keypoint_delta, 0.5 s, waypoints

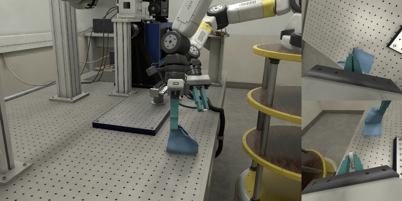R 215 349 1045, 16 72 -68, -97 0 -23, 17. L 77 329 804, -2 95 -31, 5 31 95, 3. Camera 395, 0 29 96, 100 -1 0

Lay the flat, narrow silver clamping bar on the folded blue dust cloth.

R516500530484500497517500505 L485541579523476439530470453
